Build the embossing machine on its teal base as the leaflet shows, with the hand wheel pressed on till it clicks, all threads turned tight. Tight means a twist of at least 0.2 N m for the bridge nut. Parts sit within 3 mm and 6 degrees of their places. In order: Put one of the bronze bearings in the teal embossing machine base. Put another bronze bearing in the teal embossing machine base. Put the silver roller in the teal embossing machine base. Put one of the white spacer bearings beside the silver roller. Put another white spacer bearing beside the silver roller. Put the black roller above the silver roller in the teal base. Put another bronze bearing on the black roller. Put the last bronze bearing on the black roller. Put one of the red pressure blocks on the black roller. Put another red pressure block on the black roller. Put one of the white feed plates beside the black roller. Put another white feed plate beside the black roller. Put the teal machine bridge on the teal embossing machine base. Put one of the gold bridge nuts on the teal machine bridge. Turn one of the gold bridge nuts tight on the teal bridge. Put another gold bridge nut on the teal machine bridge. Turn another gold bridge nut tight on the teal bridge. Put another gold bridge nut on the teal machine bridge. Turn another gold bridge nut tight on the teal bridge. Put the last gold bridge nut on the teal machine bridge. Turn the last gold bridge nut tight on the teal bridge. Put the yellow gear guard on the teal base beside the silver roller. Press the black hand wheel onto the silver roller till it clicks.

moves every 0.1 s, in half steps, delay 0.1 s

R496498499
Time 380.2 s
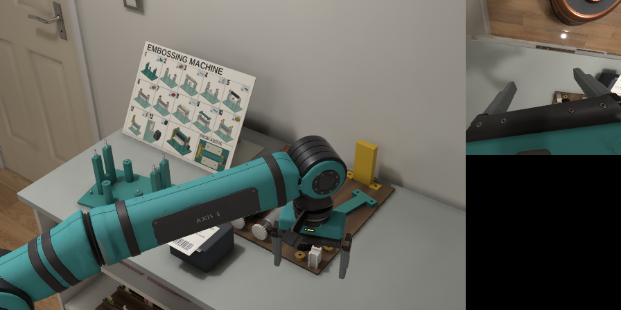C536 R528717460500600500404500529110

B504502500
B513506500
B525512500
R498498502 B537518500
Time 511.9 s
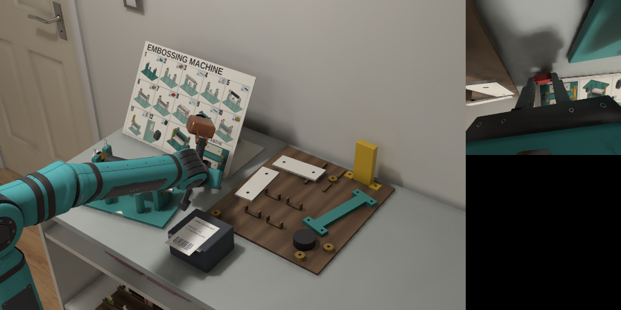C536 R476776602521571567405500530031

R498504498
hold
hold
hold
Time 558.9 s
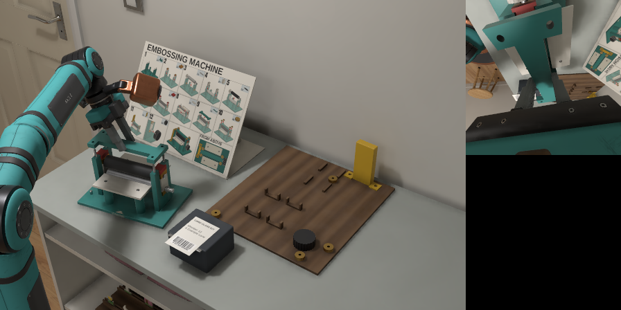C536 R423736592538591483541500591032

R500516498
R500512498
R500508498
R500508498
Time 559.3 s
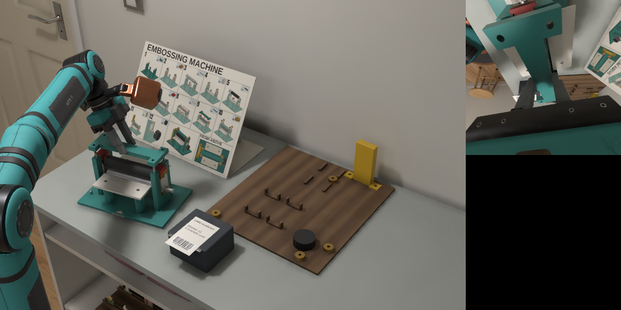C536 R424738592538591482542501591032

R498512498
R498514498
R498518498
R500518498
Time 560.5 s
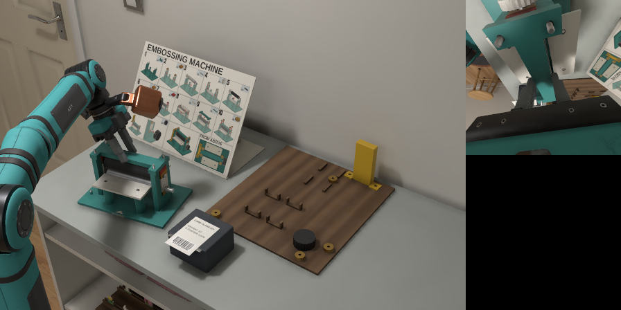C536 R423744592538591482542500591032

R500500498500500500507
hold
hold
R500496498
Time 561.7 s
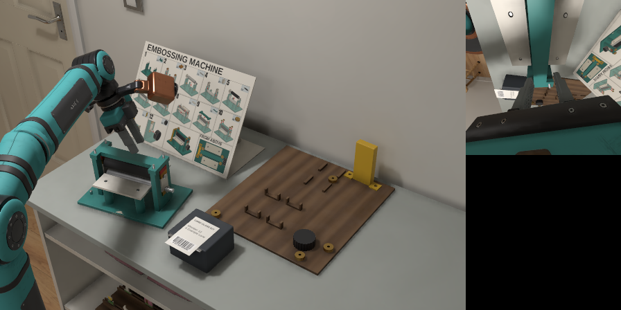C536 R435734588534594497505501600039

R617502454500404518500
R615514454498404516500
R613528453495404515500
R611540451493402515500
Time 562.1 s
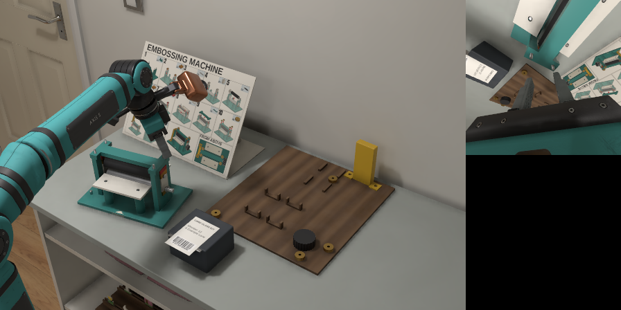C536 R453736581521597511452501588039

R607556452489400514500
R603572451487398513500
R592588455483396511500
R579604458482394508500
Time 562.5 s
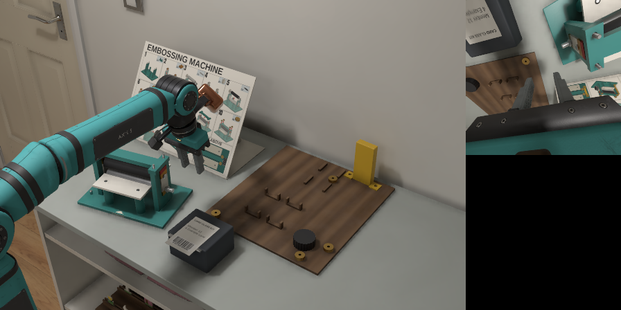C536 R471747574507599512412500548039

R561614466482398506500
R541614474483406504500
R524598483485422501500
R510574490488442499500
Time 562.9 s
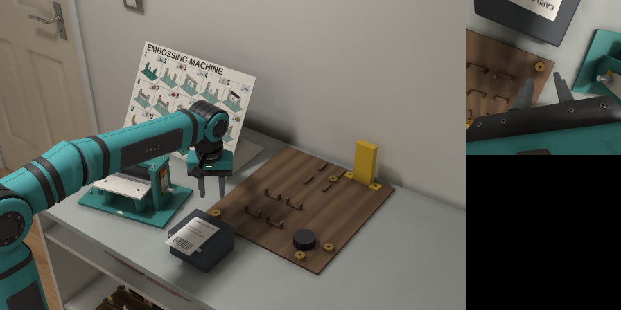C536 R479765569500600503400500495039

R503546495492464498500
hold
hold
hold
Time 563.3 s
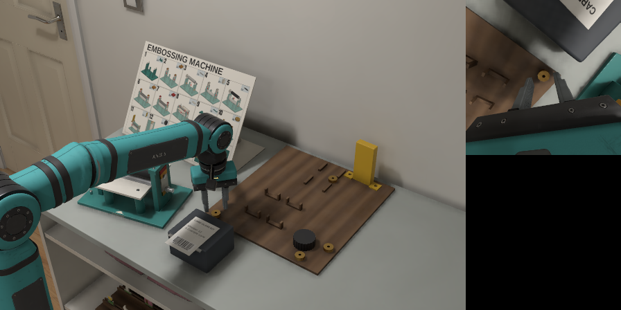C536 R480771569500600500402500479039

hold
R498498498500500500500
hold
R498502498500500500494
R498508500
R498516500
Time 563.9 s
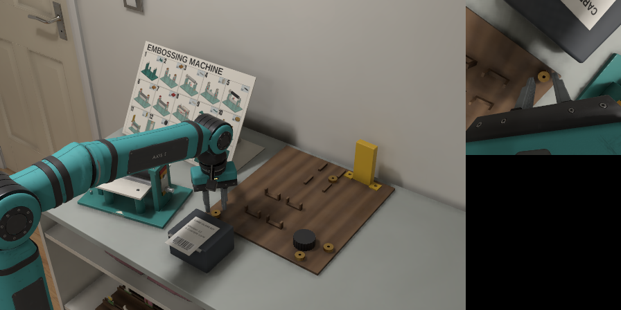C536 R480772569500600500402500479033

R498522500
R498522500
R498518500
R498512500
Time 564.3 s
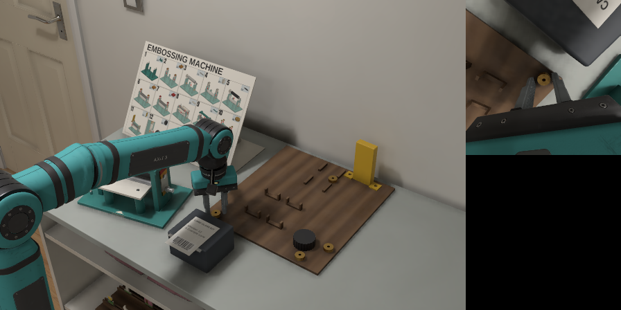C536 R480776569500600500402500479033

hold
hold
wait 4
R497496497
hold
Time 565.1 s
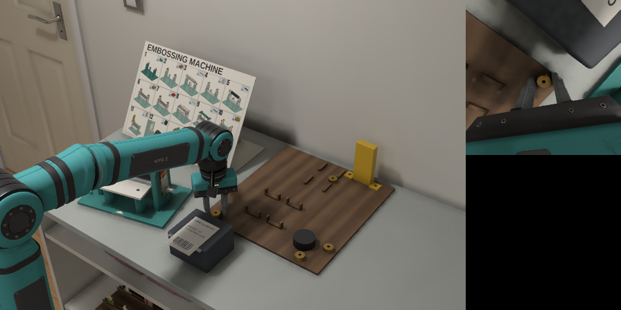C536 R480777569500600500402500479033

hold
hold
hold
R498498500502500500467
hold
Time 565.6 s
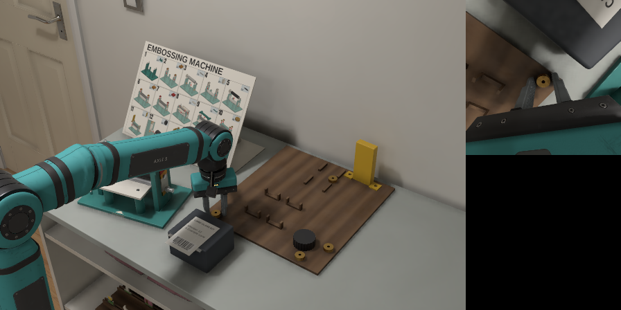C536 R479776569500600500402500479033

hold
hold
R498490498
R498480498498500500500
R492456500
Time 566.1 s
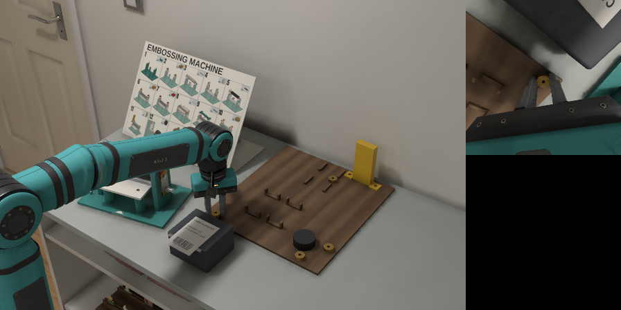C536 R479776569500600500402500479024

R480430508
R466410517500490500500
R451402526500474500500
R444408531500448500500
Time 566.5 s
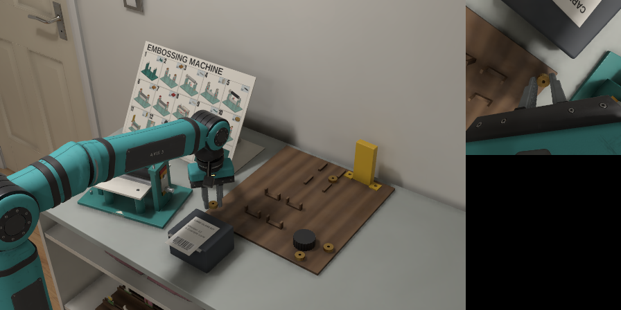C536 R476765570500600500403500477024

R444420531500420500500
R448432529500398502500
R451440528500386502500
R451444526500382502500
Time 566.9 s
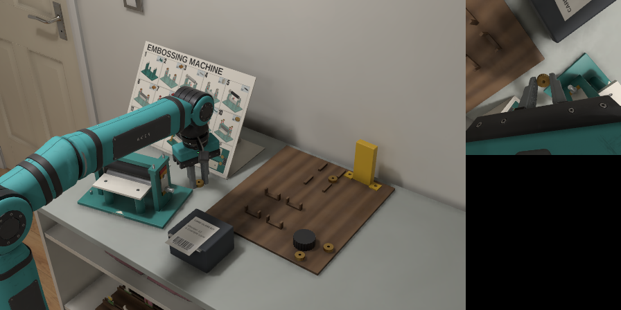C536 R468753576501600500422500437024

R449446526500382502500
R449448528500382502500
R446450529500380502500
R446452531500380500500
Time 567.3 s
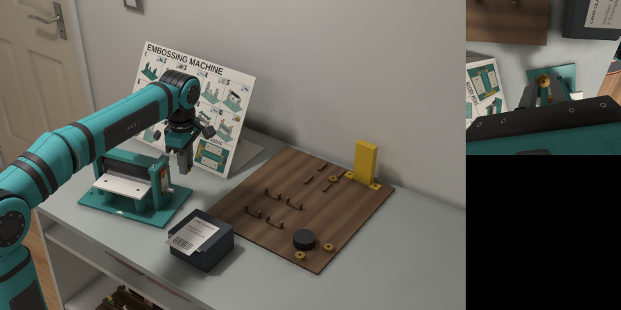C536 R460744580500600500479500402024

R444454531500380500500
R444460529500386500500
R449468528500396500500
R458484521500418500500
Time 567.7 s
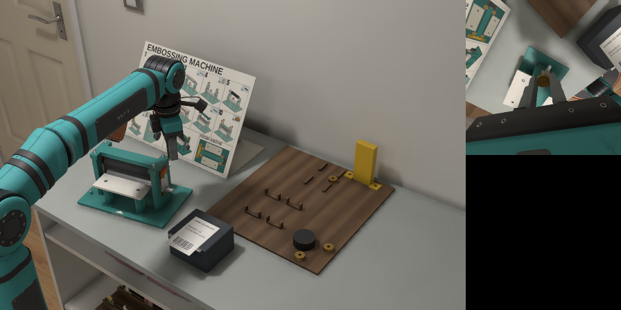C536 R451737585500600500544500410024

R472498514500444500500
R484508507500468500500
R494508501
hold
